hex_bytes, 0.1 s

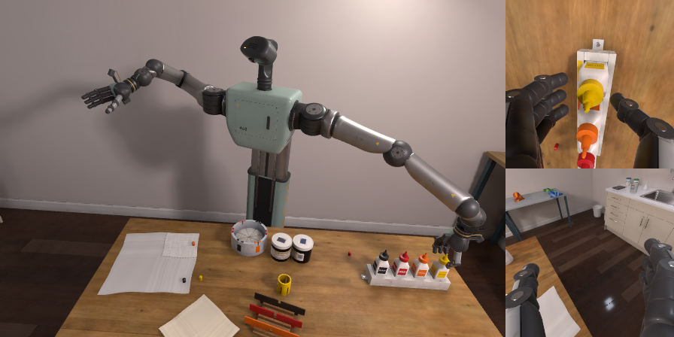R -600 398 1176, -56 34 -75, -81 -3 59, 126, tips 0 -75 145, 23 74 147, 0 74 147, -23 74 147. L 811 862 879, 1 99 12, -7 12 -99, 55, tips 0 35 145, 23 -35 146, 0 -37 146, -23 -34 146. Base. Camera 1007, 2 49 87, 100 -5 0

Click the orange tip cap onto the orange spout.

8008008008008008000008008008008008008008008008008008008008057ED77080080080095A800800800800800800800800800800800800800800800
